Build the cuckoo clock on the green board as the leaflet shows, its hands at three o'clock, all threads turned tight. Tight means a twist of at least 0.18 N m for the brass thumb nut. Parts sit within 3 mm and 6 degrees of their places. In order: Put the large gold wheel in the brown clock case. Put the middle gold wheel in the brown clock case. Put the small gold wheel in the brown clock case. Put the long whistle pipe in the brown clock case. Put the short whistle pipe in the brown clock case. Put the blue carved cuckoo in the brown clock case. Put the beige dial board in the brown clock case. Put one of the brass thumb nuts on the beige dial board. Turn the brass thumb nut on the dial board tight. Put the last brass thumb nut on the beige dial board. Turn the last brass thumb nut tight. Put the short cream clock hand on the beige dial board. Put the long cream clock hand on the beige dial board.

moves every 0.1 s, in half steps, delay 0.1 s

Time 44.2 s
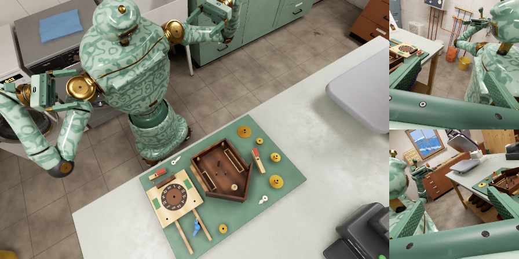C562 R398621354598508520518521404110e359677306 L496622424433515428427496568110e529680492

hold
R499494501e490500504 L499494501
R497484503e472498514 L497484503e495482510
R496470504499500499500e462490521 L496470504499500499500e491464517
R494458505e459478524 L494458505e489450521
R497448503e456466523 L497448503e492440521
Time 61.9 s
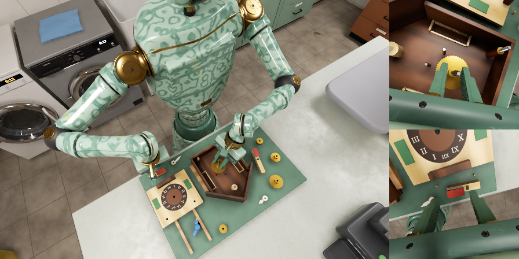C562 R457681305500600500412500452053e387636316 L512689310463587466433500574023e582655379

R568458495492486494500 L503406503499498501500e509456481
R587468494489484494497e580510446 L507402507497496503505e513454485
R601476495488482492500e588494445 L518408516496494504500
R607484492488482490496e589486452 L529420525495490507512
R609490492488480490500e587486459 L544434539495488507500
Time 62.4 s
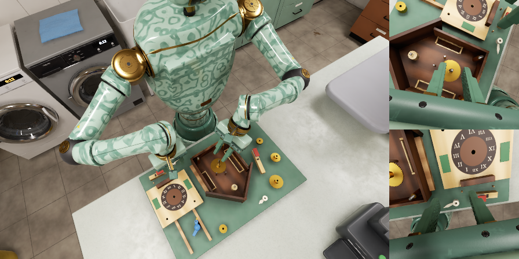C562 R478672303506599491420500440046e407637302 L515665312462585462430500571037e587644378

R609496492486480488495e586492467 L556446549493488507503
R609498492488480487500e583496476 L567460558493488507500
R609500492488478487496e577496481 L572474564493488507500
R609498492488478487500e576492485 L571484563493490507500
R609500492488478484497e573494491 L564494558494492505500
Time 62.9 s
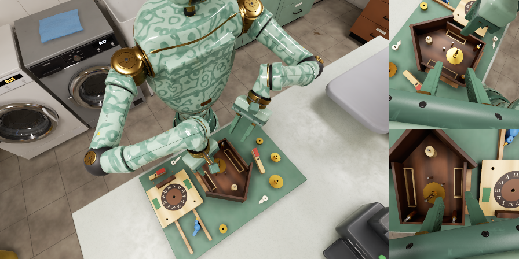C562 R506672300518597482432499426037e430634296 L531653326462579452422500562040e602645395

R609500492489478483500e570500496 L548500543497494503500
R609500492491478484500e567496499 L530506527500496503500
R609500492491478484500e568500503 L512504513
R609502492491478484500 L504502504
R608508491492480483500 L500500500
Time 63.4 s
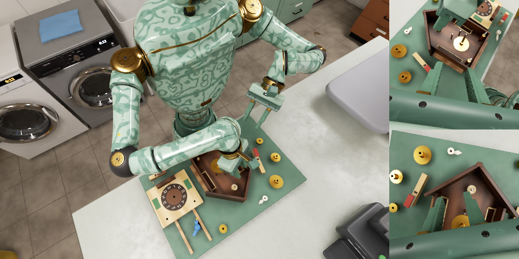C562 R536672298534592479449499414034e449634296 L540653335462577449419499559040e607647405

R608514491492480483500
R602522493494482484500e559520520
R592530494495482486500e553516519
R573540493496486487500e540526520
R553546495498490489500
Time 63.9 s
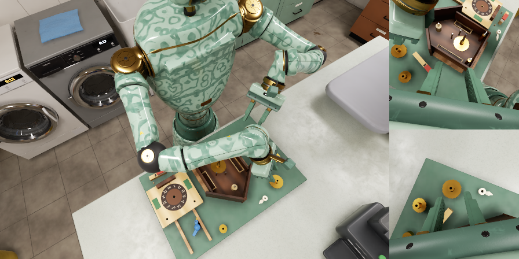C562 R563677296548586481464499407034e466638301 L540654334462577449419499559040e607647405

R528544498498492491500
R511534501499494493500
R501520499
R499508499
hold
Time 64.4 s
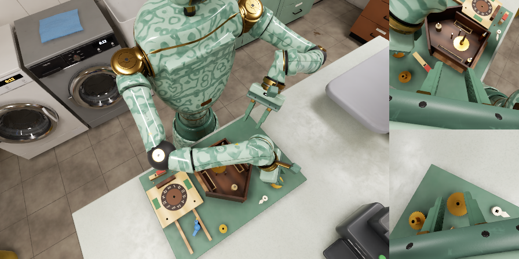C562 R568686295553583482469500405034e467644303 L540654334462577449419499559040e607647405

hold
R497506500
R494516500
R494526500
R497530500
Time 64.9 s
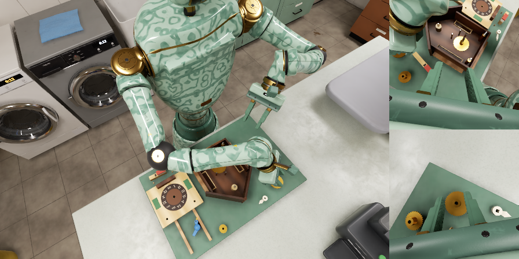C562 R568689295554583483469500405034e466646304 L540654334462577449419499559040e607647405

R500528500500500497500
R499522501
R499512501
hold
hold
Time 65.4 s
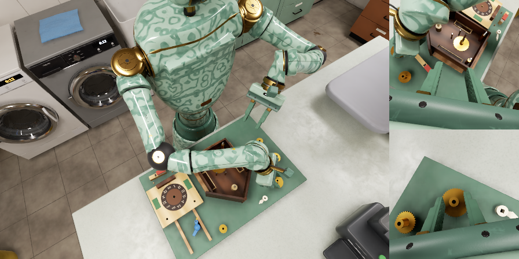C562 R568694295554582483469500405034e465649305 L540654334462577449419499559040e607647405

R500498500499500501466
hold
R499498501500500500500
hold
hold
hold
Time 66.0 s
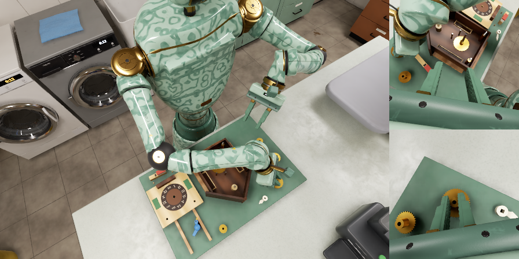C562 R568694295554582482469500405015e465648305 L540654334462577449419499559040e607647405

R500486500
R499472501
R491452502500496500500
R481440503500492500500
R463438504500490500500
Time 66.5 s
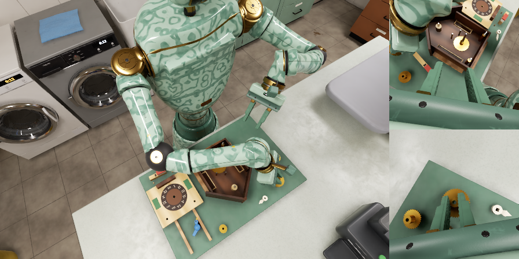C562 R566685295555582484472500404015e463644302 L540654334462577449420499559040e607647405

R444446507500488500500
R425456509500486500500
R410466511501484501500
R402476511501484501500
R398484512501484501500
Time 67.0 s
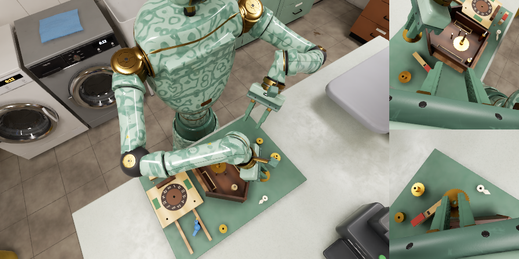C562 R545674298556582490484500401015e443639296 L540654334462577449420499559040e607647405

R398492512501484501500
R398496512501482501500
R399504514501484501500
R406512513500486500500
R425522509500488500500
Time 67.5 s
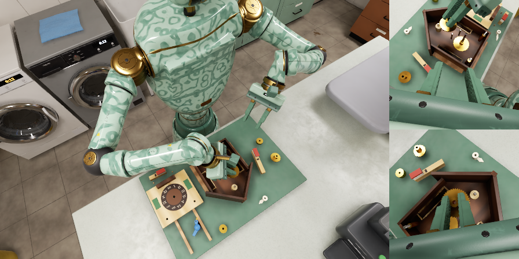C562 R519674301557582498498500400015e416637299 L540654334462577449420499559040e607647405

R444528507501490501500
R467530506501494501500
R483528502500496500500
R493518501
hold
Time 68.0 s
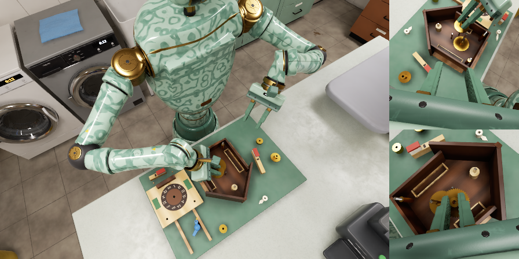C562 R511681302557582502504500400015e407638303 L540654334462577449419499559040e607647405

hold
hold
R501504501
R500510503
R500512503
R499510501
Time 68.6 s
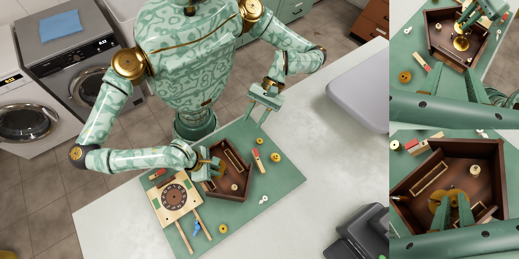C562 R511683302557582502503500400015e407639303 L540654334462577449419499559040e607647405

R500510500
R500508500
hold
R499500501
hold
hold
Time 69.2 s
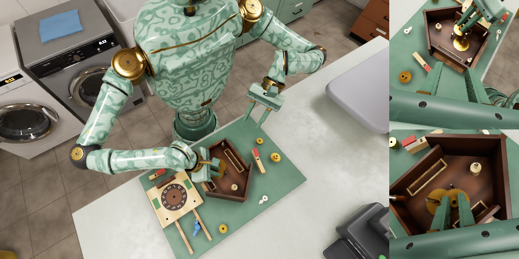C562 R511684302557582502503500400015e407640303 L540654334462577449419499559040e607647405

R501508501
R501518501
R500526500
R499528501
R499524501
R499516501
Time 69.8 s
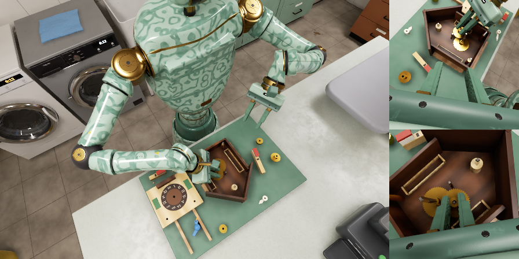C562 R511690302557582502503500400014e408643304 L540654334462577449419499559040e607647405

R500508500
hold
hold
hold
R500502500501500501510
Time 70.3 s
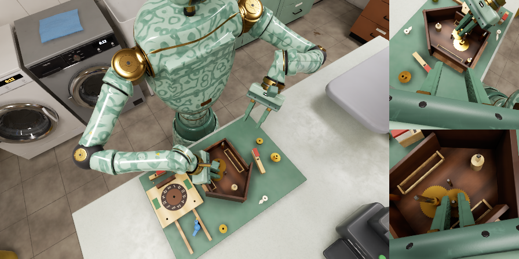C562 R511692302557582502503500400014e408643304 L540654334462577449419499559040e607647405

R500502500501500501509
hold
hold
R499492501 L506498503500498500500
R499478501 L517496504500496500500
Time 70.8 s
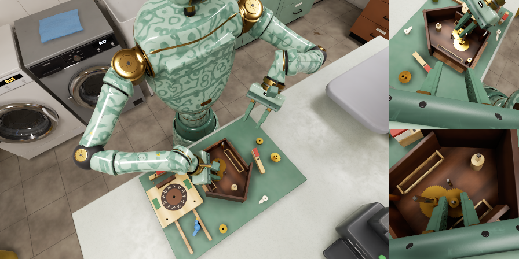C562 R511692302557582502503501400023e408643304 L541653334462577449419499559040e607647405

R501456501 L537494505500490500500
R507434505499500499500 L559496508500484500500
R517424506 L580498511500478500500
R532428511 L593500513500472500500
R553440517501500499503 L600500512499470499500
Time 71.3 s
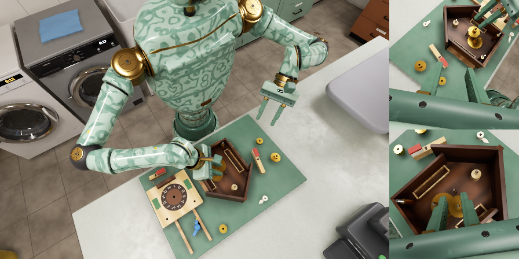C562 R515676303557582502503500400023e411638301 L558653337471577443411499545040e612645418

R571450522502500496500 L603500512500470500500
R587462527500500494504 L598500513500470500500
R598476530 L590500513500474500500
R602488532500500497504 L570502509499480499500
R603494530500500494500 L548504505500488497500
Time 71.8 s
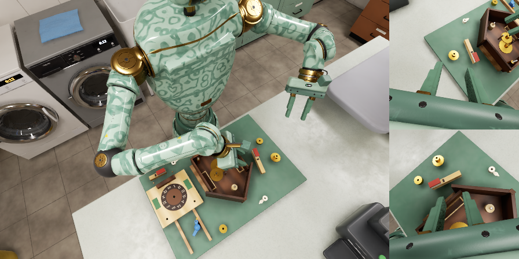C562 R538667310559580502503500400034e436637296 L582653340485577437402499522040e615643434

R601504530 L524504503501494499500
R601512530499500496500
R595524530499500496500 L501500501
R584538527500500494500
R567550520
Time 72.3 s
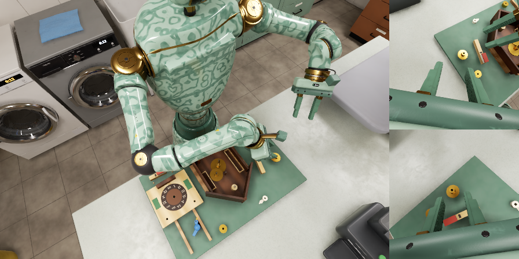C562 R564672318562578503504501400034e460641300 L586654340487577438402500519040e616642436

R546560512499500496500
R527558508
R511546506
R503530500
R500514500
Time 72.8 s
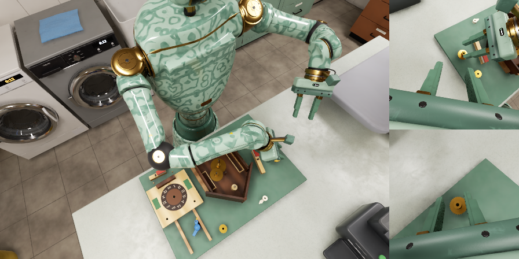C562 R571685320563577503504500400034e466648305 L586654340487577438402500519040e616642436

hold
hold
R497506500
R497514497501500499500
R497522497
R499526499
